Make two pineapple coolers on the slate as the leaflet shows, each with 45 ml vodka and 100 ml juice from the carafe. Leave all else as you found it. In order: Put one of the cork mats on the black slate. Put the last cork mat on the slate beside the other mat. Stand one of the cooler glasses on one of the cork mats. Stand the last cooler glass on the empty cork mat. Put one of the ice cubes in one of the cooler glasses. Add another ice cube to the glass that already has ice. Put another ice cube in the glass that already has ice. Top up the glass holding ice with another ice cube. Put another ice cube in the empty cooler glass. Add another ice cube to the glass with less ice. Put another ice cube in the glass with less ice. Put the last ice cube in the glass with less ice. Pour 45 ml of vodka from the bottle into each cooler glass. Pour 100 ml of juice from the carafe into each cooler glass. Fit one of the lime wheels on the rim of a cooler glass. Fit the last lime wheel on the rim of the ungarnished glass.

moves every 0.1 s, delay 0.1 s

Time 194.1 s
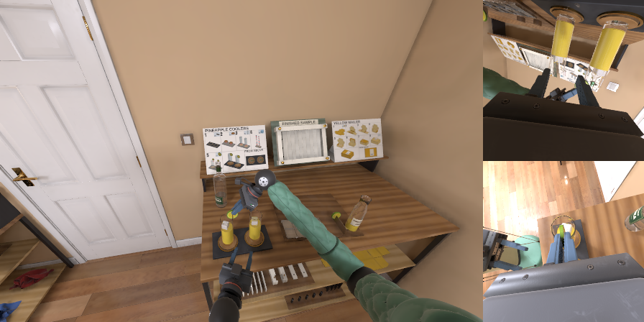C531 R489646376437577489482500598005e607665312 L502664343527514595404500527050e445689176

hold
R499505499
R499512499
R499513498e499506492
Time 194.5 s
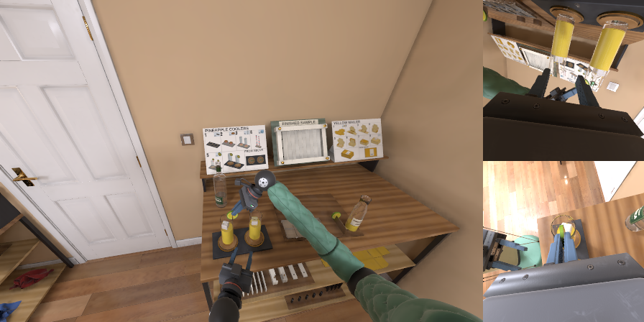C531 R489647376437577489482500598005e607665311 L502664343527514595404500527050e445689176

R500509499
R499504499
R499500499500500500518
hold
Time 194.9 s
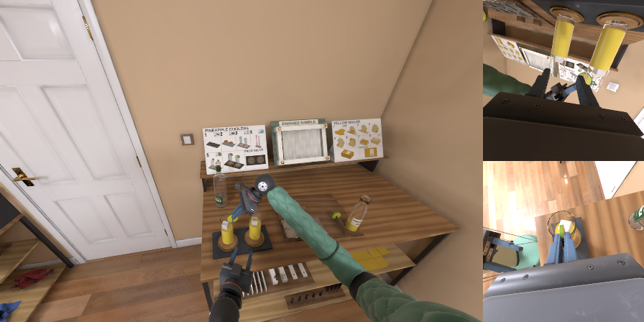C531 R489652376437577489482500598005e607667309 L502664343527514595404500527050e445689176

hold
R500499498
R500498498
R499491499
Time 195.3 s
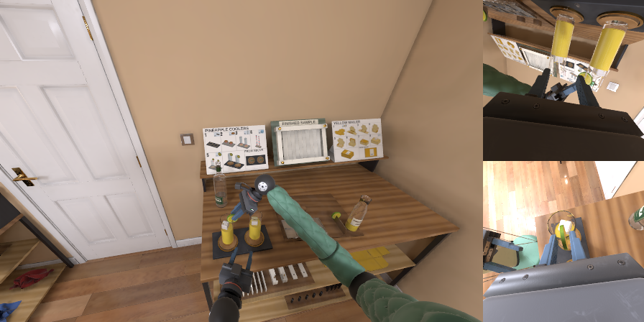C531 R489652376437577489482500598023e607667308 L502664343527514595404500527050e445689176

R500484499
R504478501500504500500
R510475503500508500504
R518484506500512500500
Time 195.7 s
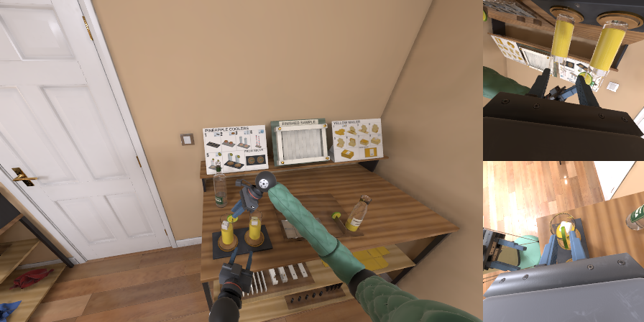C531 R490646376437577490485500599023e608665311 L502664343527514595404500527050e445689176

R524496508500517500500e514503483
R527501509501519500500e515506477
R527502509501519500500
R524502508500518500500
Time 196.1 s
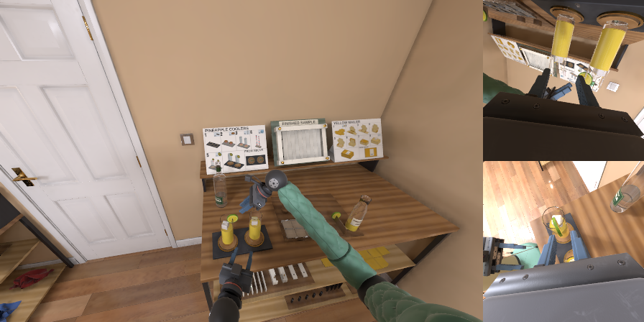C531 R500643380436577505508500600027e614666305 L502664343527514595404500528050e445689176

R521502508500518500500
R521502508500519500500
R522503507500519500500e505506481
R523502507500519500500e504507481
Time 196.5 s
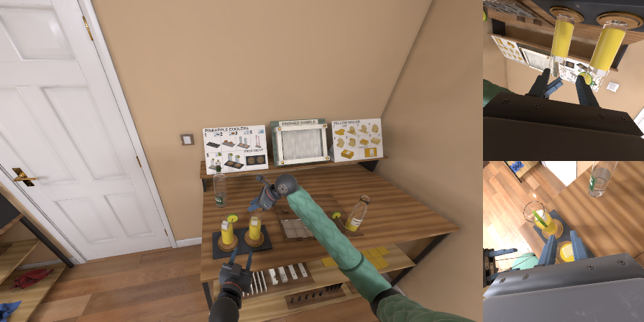C531 R510645384440576523536500593027e619668296 L501664344527514595404500527050e444689177

R525502507500519499500e504506482
R527503508500519499500e504505482
R528503508501519499500e503505482
R529504507501519500500e502505482
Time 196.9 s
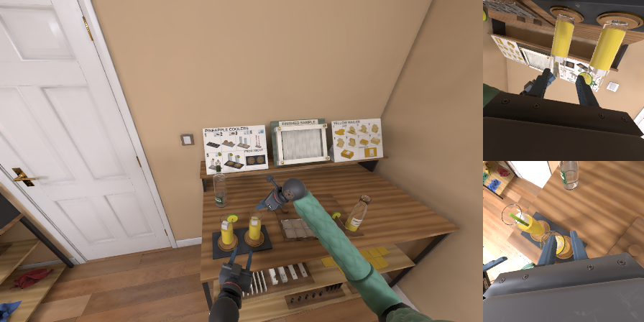C531 R522646388449577539561501580027e621670288 L501665344527514595404500528050e444689177

R531504507500519500500e502506482
R532504508500518500500e501505484
R534505508500519499500e500505484
R535505508500519499500
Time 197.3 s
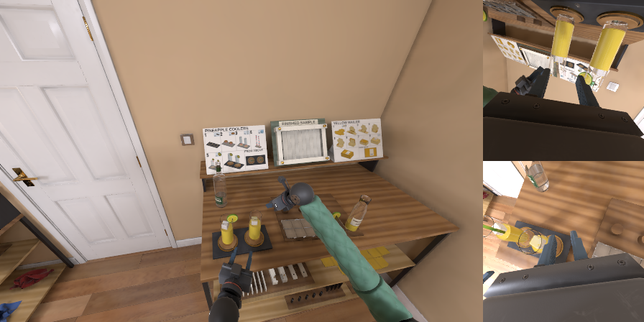C531 R535649392461576552580501559027e622673280 L501664344527514595404500527050e444689177

R536505508500519500500
R535505507501519500500
R534505507501519499500
R532505506500518499500
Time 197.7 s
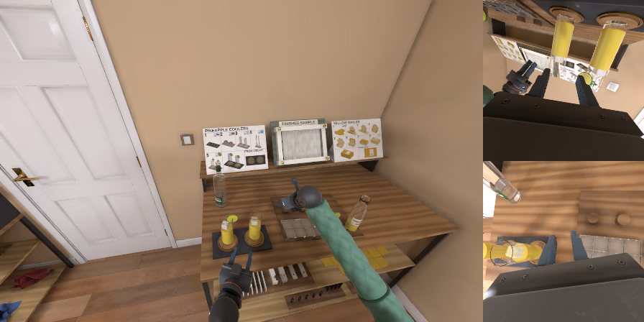C531 R551652396478576561594501534027e621675273 L501665344527514595404500527050e444689177

R531505506500518499500
R530504506500519499500
R530503505500519500500
R530504504500519500500
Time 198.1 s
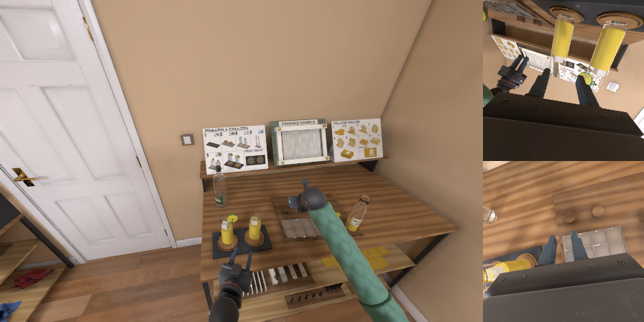C531 R566654400496577564600500506027e619677270 L501665344527514595404500527050e444689177

R530505504500519499500
R530505505500519499500
R530504505500519500500
R531505504500519500500
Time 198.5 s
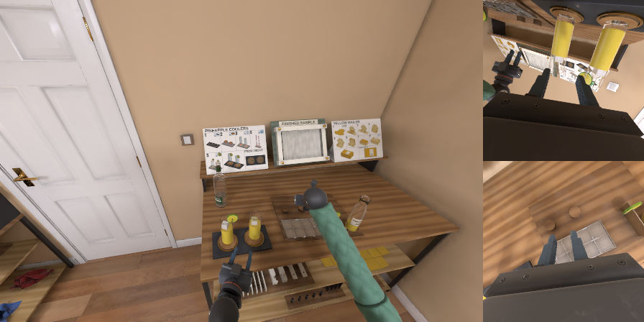C531 R580657402514577563598500478027e614680269 L501665344527514595404500527050e444689177

R530505504500519499500
R529505503500519499500
R529506503500519499500
R529506503500519499500
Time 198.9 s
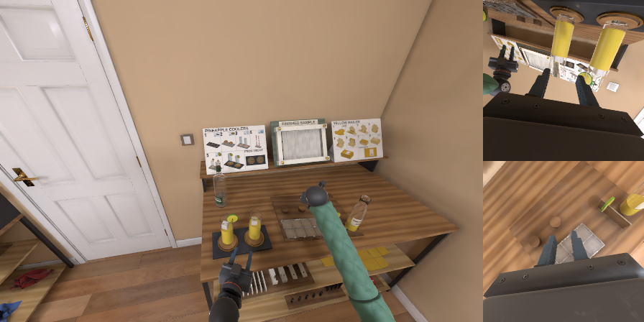C531 R593660404531577556587500451027e609682270 L501665344527514595404500527050e444689177

R529506503501519500500
R528506503501519500500
R528507502500519499500
R528507502500518499500
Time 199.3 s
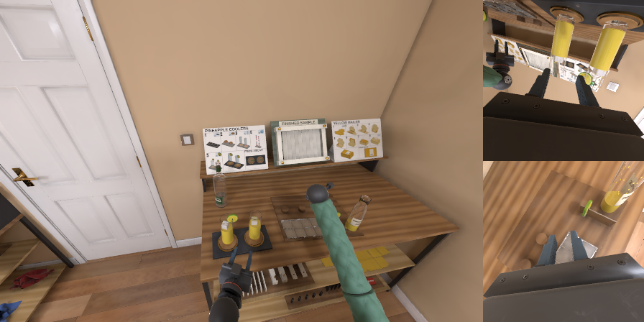C531 R606664406546577545570501428027e603683274 L501665344527514595404500527050e444689177

R527507503500518500500e493498515
R527508502500519500500e494498517
R526507502500519500500
R527508502500519500500
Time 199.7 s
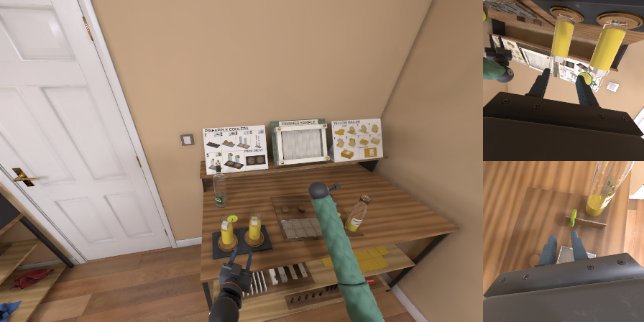C531 R619668408556577530547500412027e600683279 L501665344527514595404500527050e444689177

R525507502500518499500
R524508501500518499500
R522507501500516500500
R515505500500511500500
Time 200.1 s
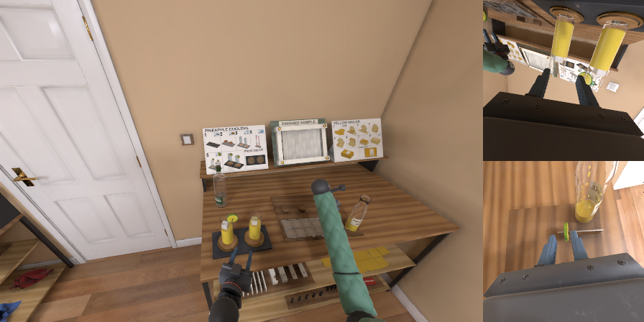C531 R631672409563577513520500402027e596682287 L501664344527514595404500527050e444689177

R509502500500507499500
R504499499500504500500
R501498499
R500498499
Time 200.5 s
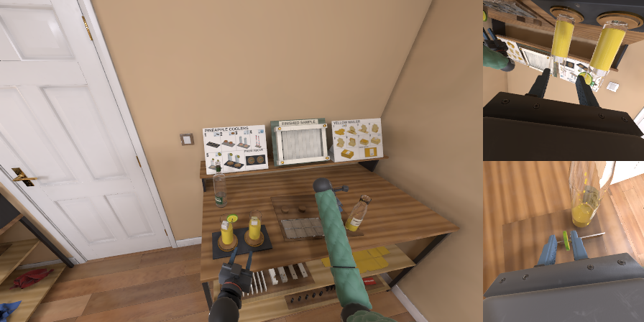C531 R636674409564577505508500400027e595681290 L501664343527514595404500527050e444689176

hold
hold
R499503499
R499509499e501500498
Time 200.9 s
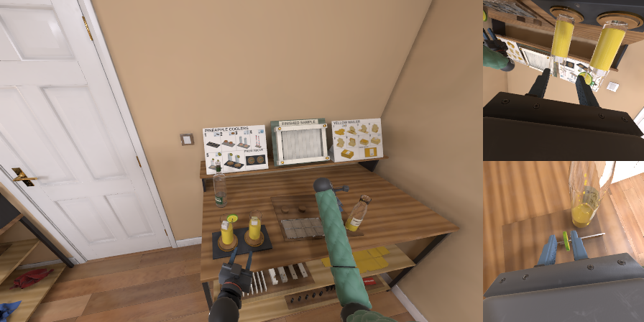C531 R636674409564577505508500400027e595681291 L501664343527514595404500527050e444689176

R499516499e500501495
R499521498e497503494
R498519498e496503495
R499512499
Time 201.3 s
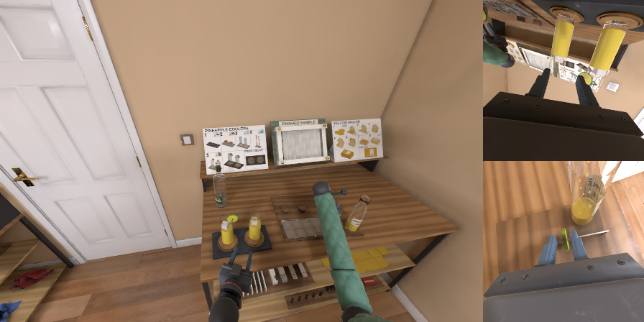C531 R636682409564577505508500400027e594682288 L501665343527514595404500527050e444689176

R499504499
R499500499500500500472
R500499499
hold
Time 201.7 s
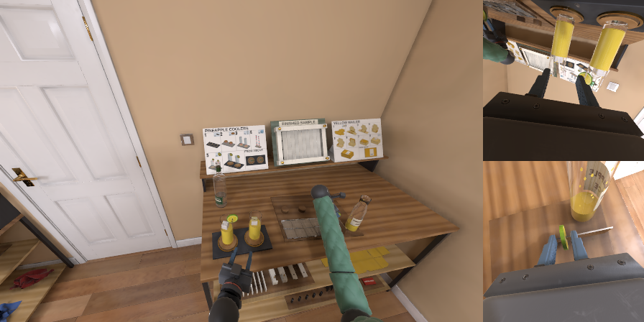C531 R635686409564577505508500400027e593682287 L501665343527514595404500527050e444689176

hold
hold
hold
hold
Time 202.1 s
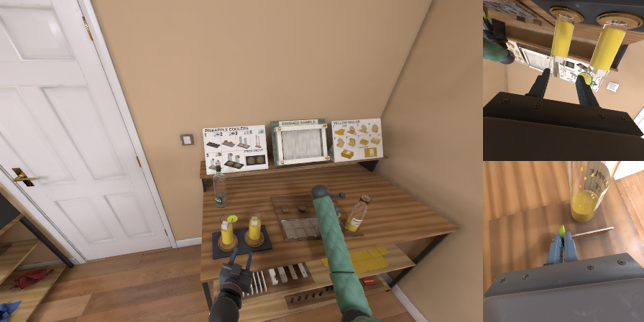C531 R636686409564577505508500400006e593682287 L501665344527514595404500527050e444689176

R499491499
R499481499
R499469498
R497462498501499500500
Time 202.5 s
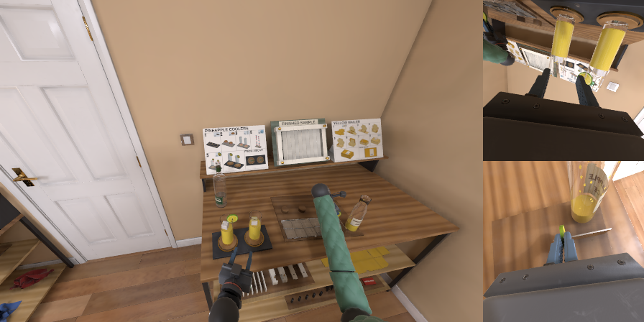C531 R636683409564577505508500400005e594682288 L501665343527514595404500527050e444689176

R491468498500493499500e509496503
R484478498500486499500e512499493
R480486497500482500500e510502486
R477488496500481500500e509503484
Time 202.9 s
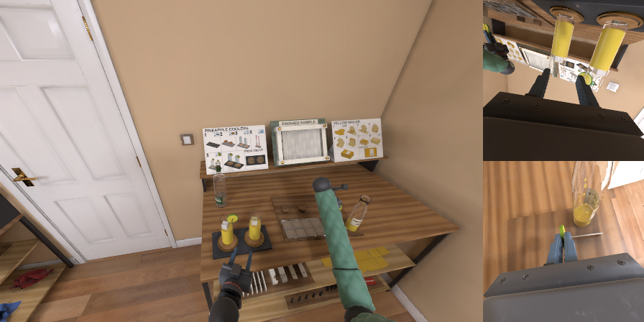C531 R632670409563576512518500402005e597681288 L501665343527514595404500527050e444689176

R477491496500481500500e509502484
R477491497500481500500e509501485
R476492497500480500500e510501485
R476492497500481501500e511501486
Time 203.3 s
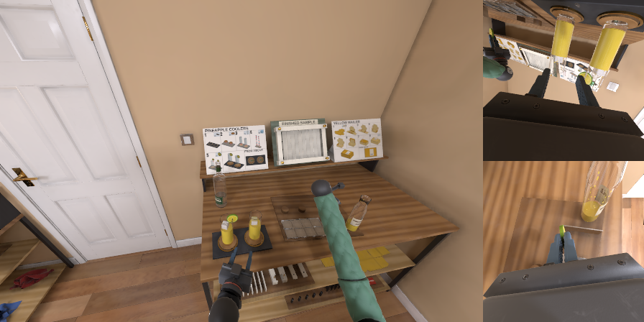C531 R622666408557576529546499411005e601682280 L501664344527514595404500527050e444689177

R476492496500481501500
R477491496500481500500
R476491495500481500500
R476491495501481500500
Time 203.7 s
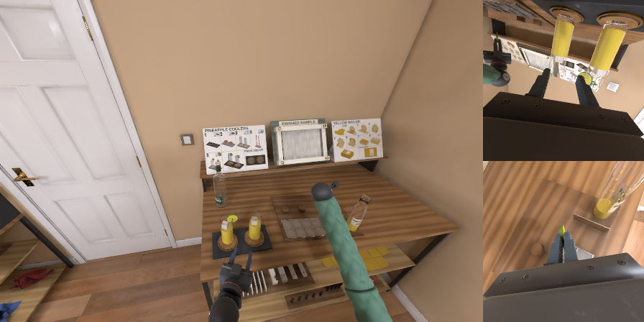C531 R612663407546577545570499429005e606682274 L501664344527514595404500527050e444689177

R475492496501481500500
R475492496500480500500
R476492495500481501500
R475491495500481501500e517493493
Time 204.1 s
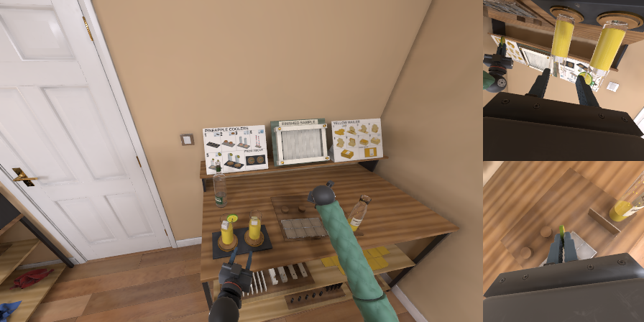C531 R601660405531576556588499452005e612681269 L501664344527514595404500527050e444689177

R476491495500481500500
R476491494500480500500
R475492494500480500500
R474491494500481500500
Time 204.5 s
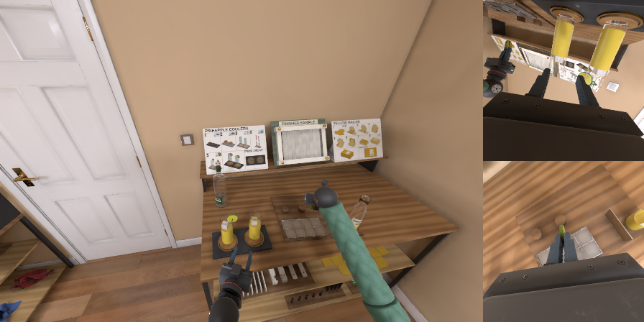C531 R591658403513576563598500479005e619678266 L501665344527514595404500527050e444689177

R474491494500481500500
R475492494500480501500
R475492493500480501500
R475491492500481500500
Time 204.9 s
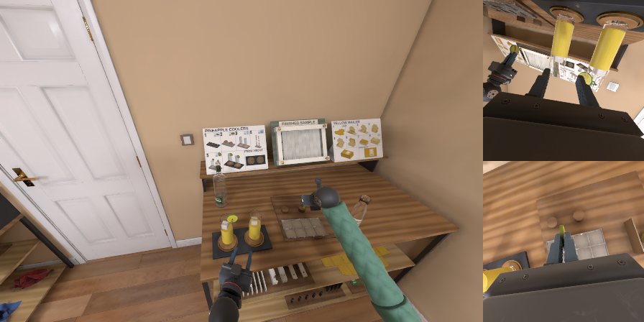C531 R579655401495577564600500509005e625674266 L501665344527514595404500527050e444689177

R475491493500481500500
R476492493500480500500
R475491492500480501500
R476491492500481501500
